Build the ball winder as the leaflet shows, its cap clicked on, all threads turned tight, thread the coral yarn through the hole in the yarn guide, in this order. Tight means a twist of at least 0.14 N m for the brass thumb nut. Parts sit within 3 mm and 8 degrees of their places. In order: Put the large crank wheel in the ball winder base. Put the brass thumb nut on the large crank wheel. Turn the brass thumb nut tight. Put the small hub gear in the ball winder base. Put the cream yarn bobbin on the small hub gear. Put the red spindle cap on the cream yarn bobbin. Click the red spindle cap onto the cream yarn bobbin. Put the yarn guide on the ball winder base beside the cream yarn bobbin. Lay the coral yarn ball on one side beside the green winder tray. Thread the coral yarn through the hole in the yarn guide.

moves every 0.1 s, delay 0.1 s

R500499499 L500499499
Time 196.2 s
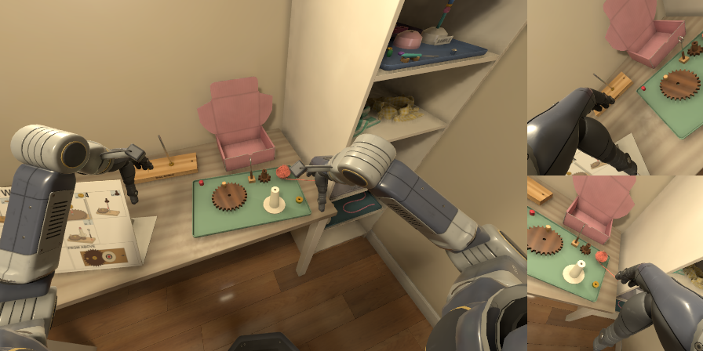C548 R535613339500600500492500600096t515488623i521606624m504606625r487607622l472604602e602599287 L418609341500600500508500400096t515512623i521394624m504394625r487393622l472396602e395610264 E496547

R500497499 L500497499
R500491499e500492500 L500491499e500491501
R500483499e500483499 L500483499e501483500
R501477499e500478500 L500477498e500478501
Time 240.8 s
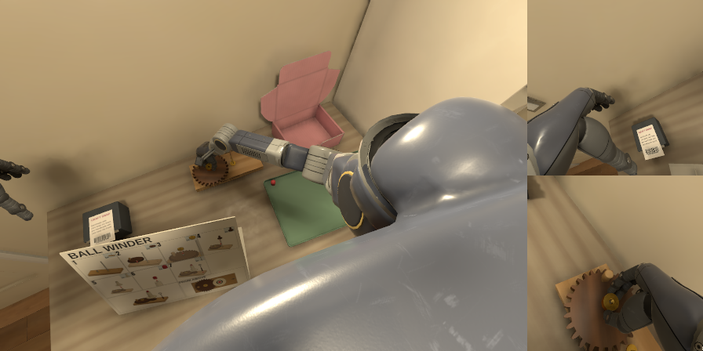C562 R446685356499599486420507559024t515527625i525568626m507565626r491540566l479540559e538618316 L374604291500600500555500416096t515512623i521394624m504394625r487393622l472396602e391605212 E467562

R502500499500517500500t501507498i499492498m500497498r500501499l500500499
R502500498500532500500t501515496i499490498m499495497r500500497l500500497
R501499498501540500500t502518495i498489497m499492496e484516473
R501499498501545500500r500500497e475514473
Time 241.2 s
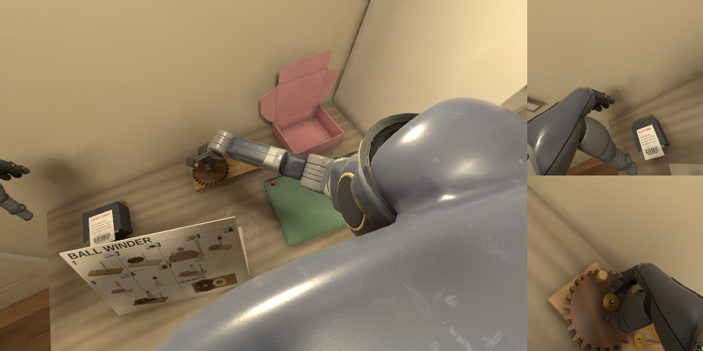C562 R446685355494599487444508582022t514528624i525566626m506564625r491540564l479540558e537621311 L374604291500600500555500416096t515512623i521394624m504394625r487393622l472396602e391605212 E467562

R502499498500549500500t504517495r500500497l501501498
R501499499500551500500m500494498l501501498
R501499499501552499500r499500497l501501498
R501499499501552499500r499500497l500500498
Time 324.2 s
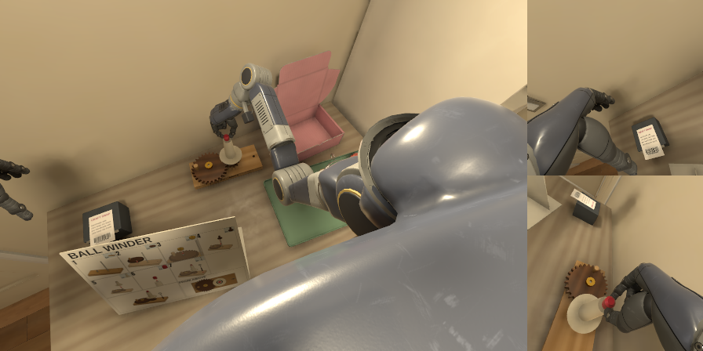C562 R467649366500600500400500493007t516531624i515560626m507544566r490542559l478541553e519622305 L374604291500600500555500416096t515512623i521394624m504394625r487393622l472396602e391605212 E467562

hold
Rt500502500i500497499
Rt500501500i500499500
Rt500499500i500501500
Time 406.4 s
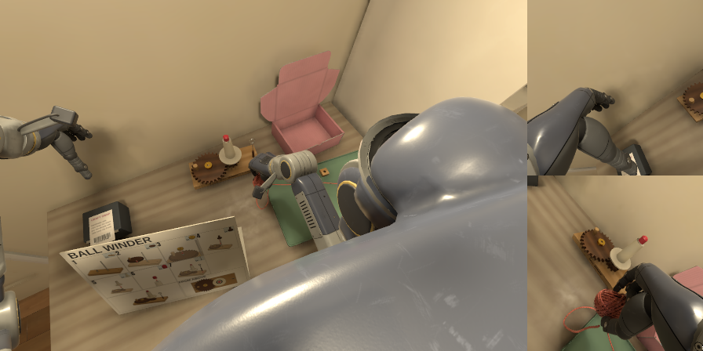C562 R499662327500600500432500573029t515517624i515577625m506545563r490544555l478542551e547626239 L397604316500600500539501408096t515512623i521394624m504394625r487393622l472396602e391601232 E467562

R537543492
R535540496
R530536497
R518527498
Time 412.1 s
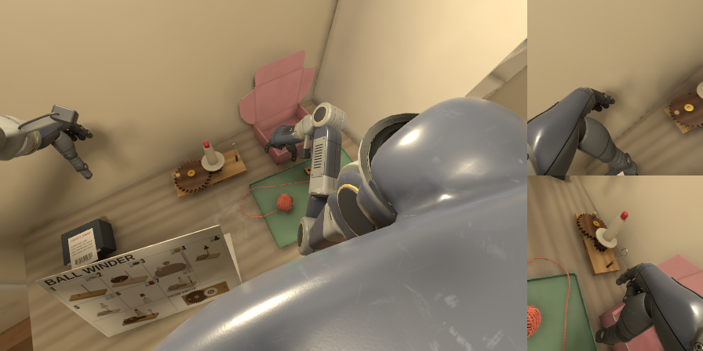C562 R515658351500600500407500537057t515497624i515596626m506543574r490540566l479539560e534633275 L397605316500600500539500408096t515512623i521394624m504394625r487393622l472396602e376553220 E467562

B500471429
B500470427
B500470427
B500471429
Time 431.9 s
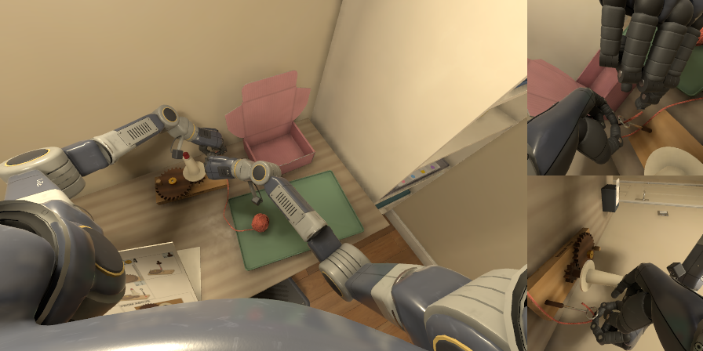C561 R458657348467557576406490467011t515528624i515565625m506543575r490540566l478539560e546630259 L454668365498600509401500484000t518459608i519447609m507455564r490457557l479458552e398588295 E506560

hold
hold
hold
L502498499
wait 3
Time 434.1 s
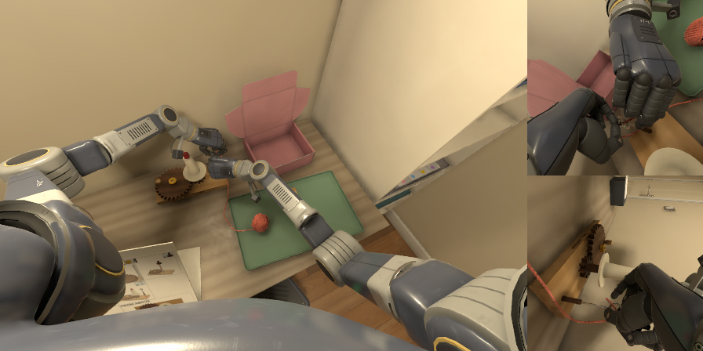C561 R457669355467557576406490467006t515532624i515562626m506543575r490540566l478539560e542627266 L454668365498600509401500484000t518459608i519447609m507455564r490457557l479458552e398588295 E506560

Rt500504500i500495500
Rt500504500i500495500
Rt500504500i500495500
Rt500504500i501495500
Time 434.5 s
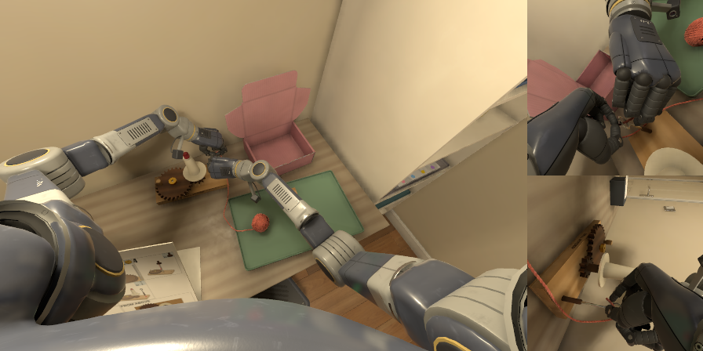C561 R457669355467557576406490467000t515536624i516557626m506543575r490540566l478539560e542627266 L454668365498600509401500484000t518459608i519447609m507455564r490457557l479458552e398588295 E506560

Rt500505500i501494499
Rt500505500i501494499
Rt500507499i501494498
Rt500507499
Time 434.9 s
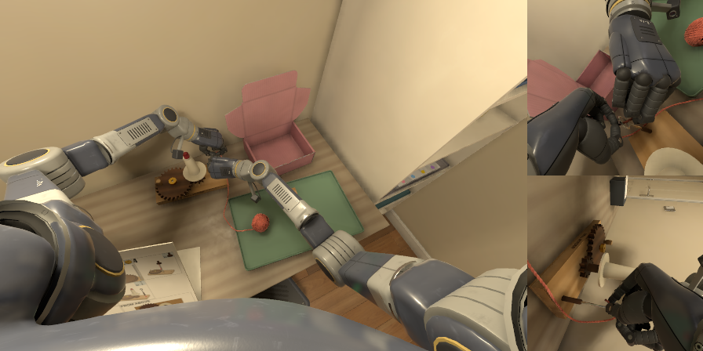C561 R457669355467557576406490467000t515539625i516554626m506543575r490540566l478539560e542627266 L454668365498600509401500484000t518459608i519447609m507455564r490457557l479458552e398588295 E506560

Rt500505499i501496499
Rt500507497i501491497m500500499r500500499l500500499
Rt501511495i502486495m500500497r501500497l501500497
Rt501514494i502484494
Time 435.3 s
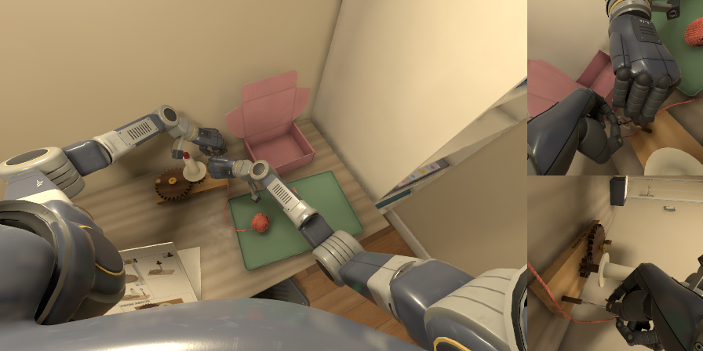C561 R457669355467557576406490467000t515541625i516555626m506543575r490540566l478539560e542627266 L454668365498600509401500484000t518459608i519447609m507455564r490457557l479458552e398588295 E506560

Rt501514495m500500497r500500497l501501497 L501498499t500499498i500500498m500500502r500501502l500501501
R501500497m500500497r500500497l501501497 L501496500t500508500i499492499m500503504r500502504l500500503
R503503491m500500497r500500497 L500488502t500514499i499486499m499501505r500502507l500501504
R505506484m500500497r500500497l500500498 L500480502i498487500r500501506l500501503
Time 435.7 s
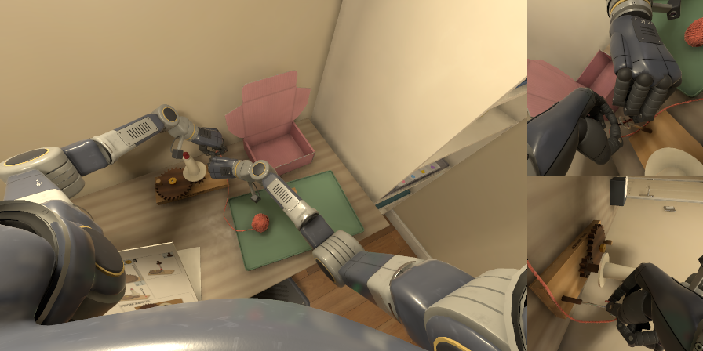C561 R457669355467556576406490467000t515541625i516552626m506543571r490540562l479540556e542627266 L454667365498600509401500484000t518460607i519446608m507456566r490458559l478459553e398588295 E506560

R508508477m500500497r500500497l500500498 L500478502t500509500i499492500m500499506r500501505l500501502
R511509472m500500497l500500498 L500480502t500503500l500500502e498489504
R513509471m500500497r500501498l500501498 L501488500m500500504l500500502e499492503
R513509472m500500497
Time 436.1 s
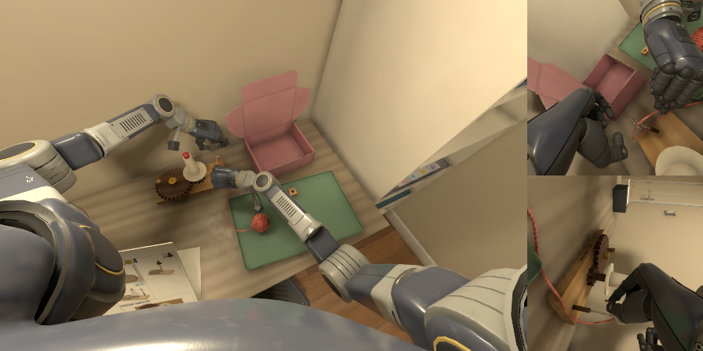C561 R460673346468557576406490467000t515541625i516552626m506543567r491540559l479540553e546631257 L454659367498600509401500484014t518473607i517433608m507457573r490460566l478460557e397583296 E506560

R513510472l500501499 Ll501501502
R512510471m500501498r499501499l500501499
R513510471
R513510472m500501499r499501499
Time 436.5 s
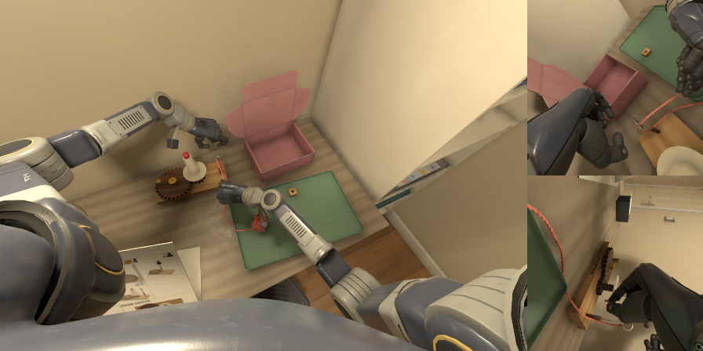C561 R465677334467557576406490467000t515541625i516552626m506544564r490541557l478541552e552633245 L454658367498600509401500484014t518473606i517432608m506457574r490460566l479461559e396582296 E506560

R511508476r500502499
R509506482
R505503490
hold
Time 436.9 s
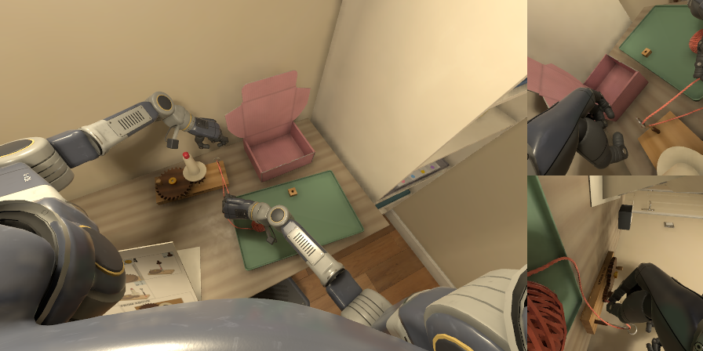C561 R470681323467557576406490467000t515541625i516552626m506545563r490543556l478542551e555634236 L454658367498600509401500484014t518473606i517432608m506457574r490460566l479461559e396583296 E506560

hold
hold
Ri502487495 L507487494
R501499498t501507497i501493497m500500502r500499502l500499501 L513477489
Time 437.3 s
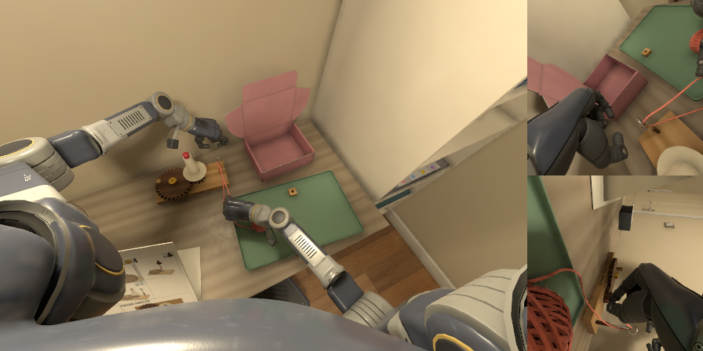C561 R470682323468557576406490467000t515541625i516552626m506545563r490543556l478542551e556634235 L454658367498600509401500484014t518473606i517432608m506457574r490460566l479461559e396583296 E506560

R502497497500499500500t501495499i500506500m500499507r500499504l500499503 L513476489
R502494496t500487500i498514500m500499507r500497507l501497506 L511481491e496487501
R504487493t500485500i498516500r500498507l501498507 L506489495
R505479488m500500502r500499505
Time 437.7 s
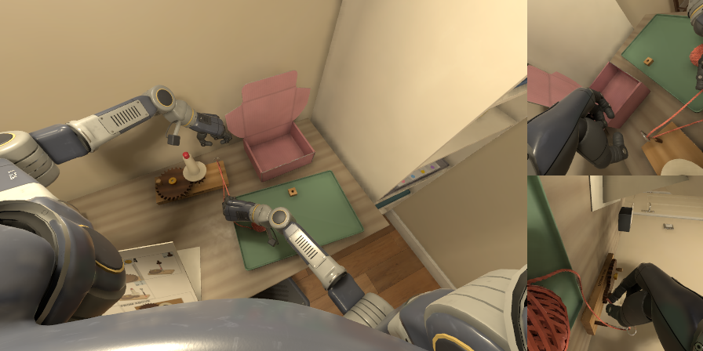C561 R470680322467557576406490467000t515536624i516557625m506544569r490541560l478540554e556634234 L459649363498600509401500484014t518473606i517432608m506457574r490460566l479461559e393577295 E506560

R506474483t500495500i500505500m500500502r500500502
R507473480t500499500i500501500m500500502r500500502
R505478482i500499500m500500502l500500501
R503485487t500501500m500500502
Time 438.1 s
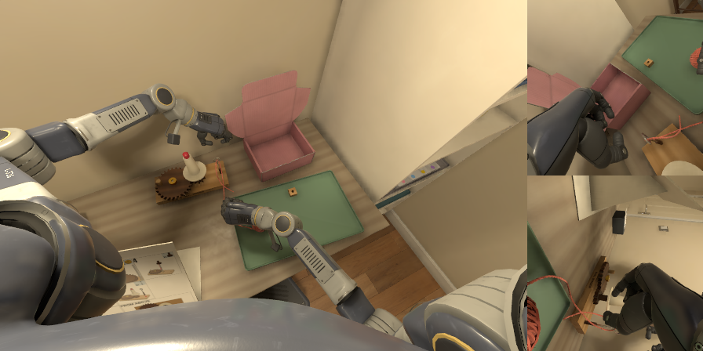C561 R473670315467557575406490467015t515526624i515568625m507544572r490540565l479539559e559633226 L459648363498600509401500484014t518473606i517432608m506457574r490460566l479461559e393576295 E506560

R501493493m500500502
hold
L501499499
hold
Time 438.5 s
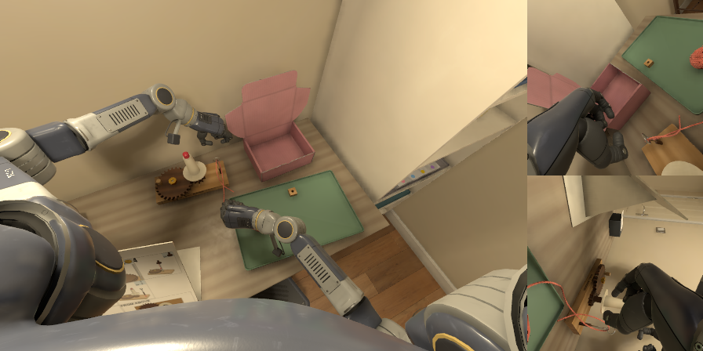C561 R473666312467557575406490467014t515526624i515567625m507543574r490540566l479539560e560632223 L459648363498600509401500484014t518473606i517432608m506457574r490460566l479461559e393576296 E506560

R500499500501501500500t500504500i500496500
R496499510501501499500t500505500i500495500
R491499523t500505500i500495500
R488498533501501498500t500504500i501495500
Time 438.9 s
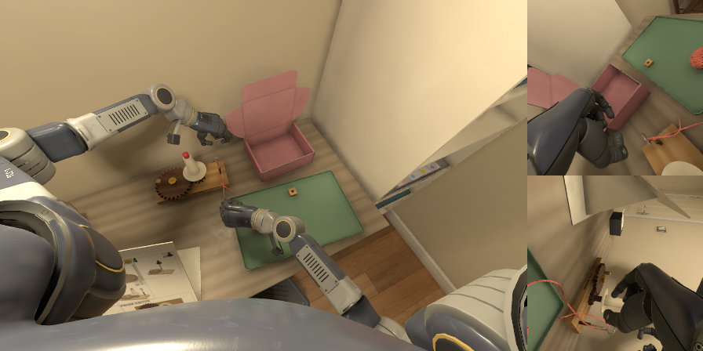C561 R472666314468556576406491467010t515529624i515565626m507543574r490540566l479539560e559632225 L459648363498600509401500484014t518473606i517432608m506457574r490460566l479461559e393576296 E506560

R486498537501501497500t500504500i501495500 L501500500
R484498538501501497500t500504500i501496500
R484497538501501497500t500503499i500496499r500500499l500500499
R485497538501501497500t501508498i501492498m500500498r500501498l500501498
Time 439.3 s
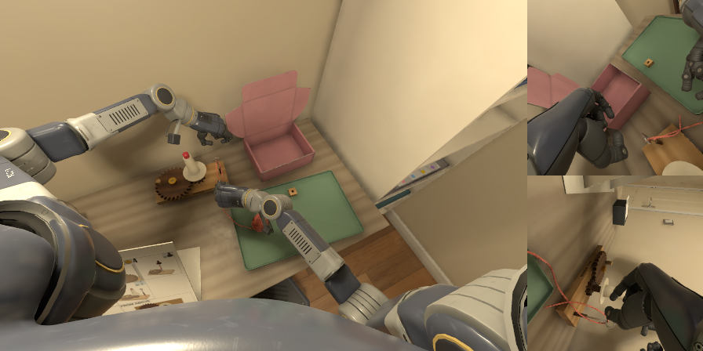C561 R466666331471557577405495468002t515534624i516559626m507544574r490540566l479539560e553634241 L459648363498600509401500484014t518473606i517432608m506457574r490460566l479461559e393576295 E506560

R485497538501502497500t500501500i500498500m499500500r500501500l501500500
R487498534t500504499i500496499m500500499r500500499l501500500
R489498529500500499500t499497501i499504501m500500501r500500501l500500501
R493498523500500499500m500500501
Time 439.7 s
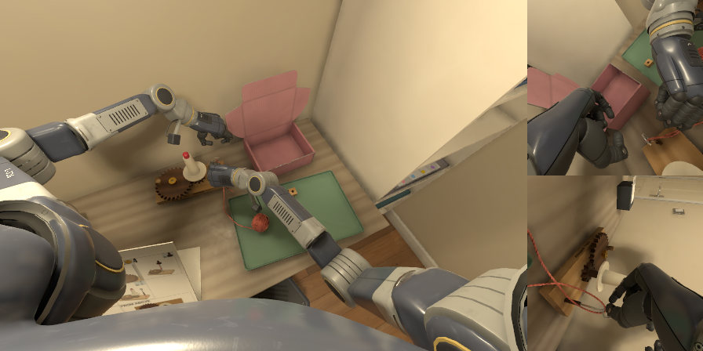C561 R459665348475557578404499471000t516538624i516554625m506543573r490541565l479539559e546630258 L459648363498600509401500484014t518473606i517432608m506457574r490460566l479461559e393576295 E506560

R496498516r500500501
R499499510
R500499506
R501499505
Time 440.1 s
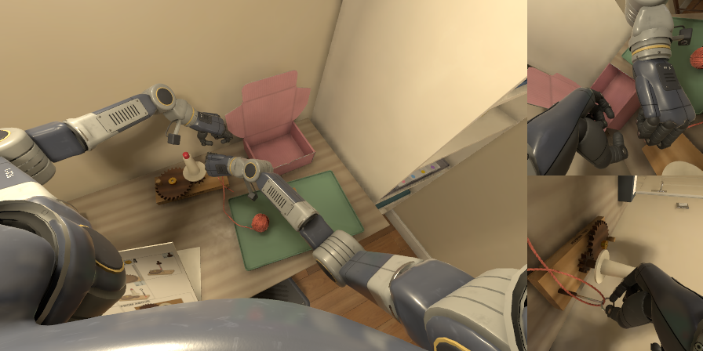C561 R457665356476557578404500471000t515536624i516557625m506544574r490540566l478539560e542627266 L459648363498600509401500484014t518473606i517432608m506457574r490460566l479461559e393576295 E506560

R501499504
hold
R501499498
R503499487
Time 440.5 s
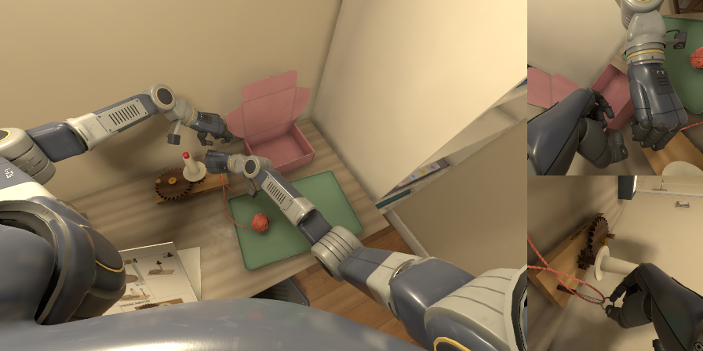C561 R457665358476557578404500471000t515536624i516557625m506544574r490540566l478539560e542626268 L459648363498600509401500484014t518473606i517432608m506457574r490460566l479461559e393576295 E506560

R506498476
R508493471
R508486470
R509482472
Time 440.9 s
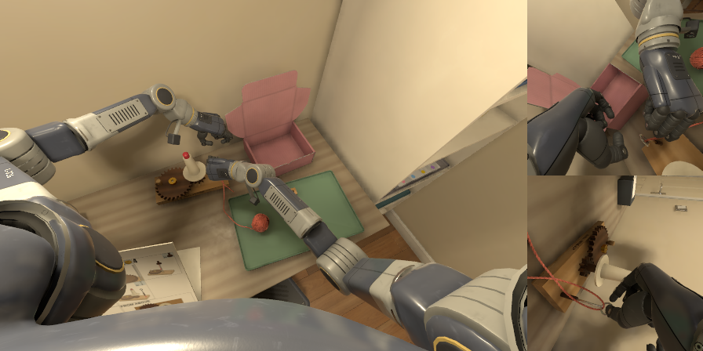C561 R459663350476557578404500470000t515536624i516557625m506544574r490540566l478539560e545629261 L459648363498600509401500484014t518473606i517432608m506457574r490460566l479461559e393576295 E506560

R508480475
R507482479
R506486483
R504492490
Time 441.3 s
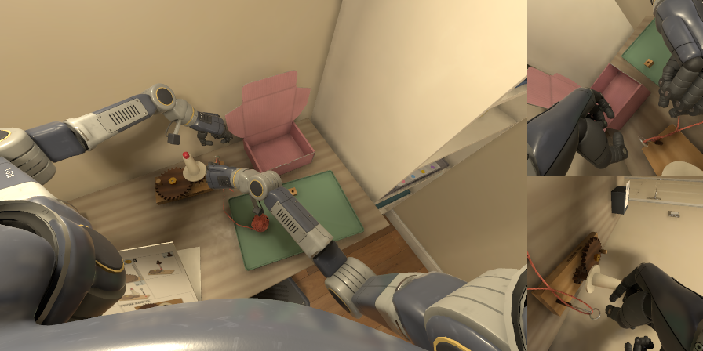C561 R462655339476557578404500471000t515536624i516557625m506544574r490540566l478539560e549632251 L459648363498600509401500484014t518473606i517432608m506457574r490460566l479461559e393576295 E506560

hold
hold
R500499500
hold
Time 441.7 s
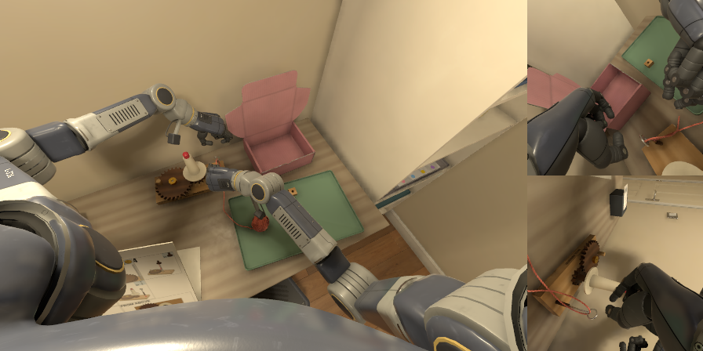C561 R463654337476557578404500471000t515536624i516557625m506544574r490540566l478539560e550633249 L459648363498600509401500484014t518473606i517432608m506457574r490460566l479461559e393576295 E506560

hold
hold
hold
hold
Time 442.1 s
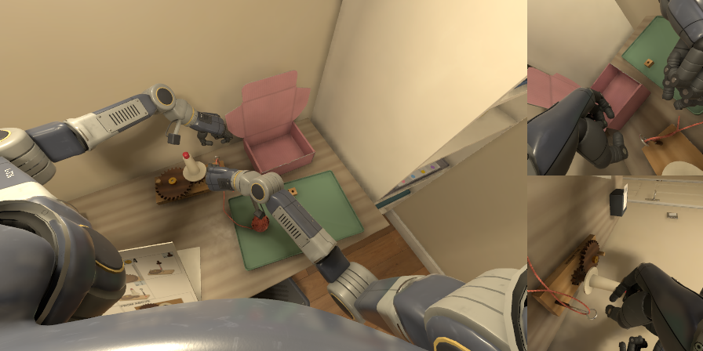C561 R462654337476557578404500471000t515536624i516557625m506544574r490540566l478539560e550633250 L459648363498600509401500484014t518473606i517432608m506457574r490460566l479461559e393576295 E506560

hold
hold
hold
hold
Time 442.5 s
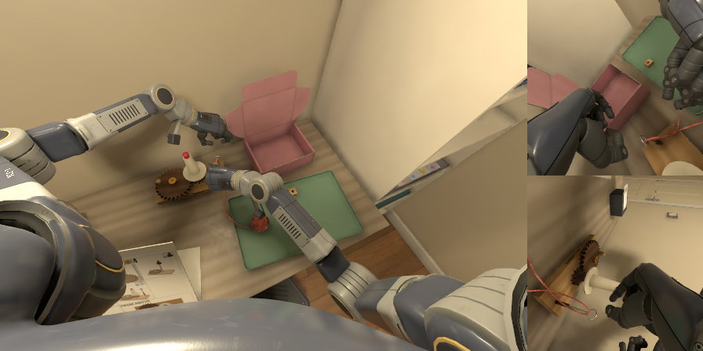C561 R462654337476557578404500471000t515536624i516557625m506544574r490540566l478539560e550633250 L459648363498600509401500484014t518473606i517432608m506457574r490460566l479461559e393576295 E506560

hold
hold
R511496495t500498500i500502500 L500486493t500502500i500499500
R521492490t500490500i499511500 L498472487t499510501i499490500
R529489487t500482500i499519500 L497463483t498512502i498488501e487477490
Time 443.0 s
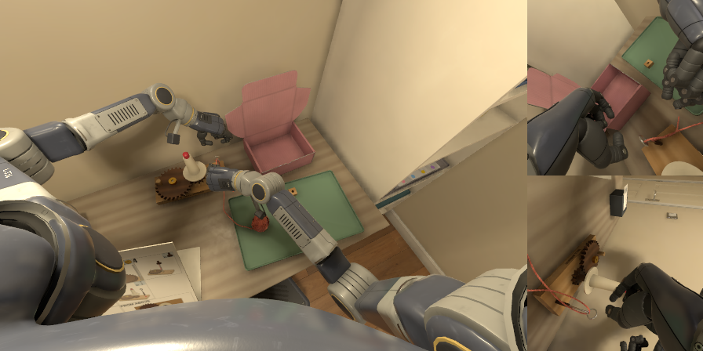C561 R464653336476557578404500470000t515536624i516557625m506544574r490540566l478539560e550633248 L459646362498600509401500484014t518474606i517432608m506457574r490460566l479461559e392575294 E506560

R533488485t500481500i499520500 L497461482e488474490
R535488485 L498467485i499496501
R535488486 L498477489
R534488487i500501500 L499488494
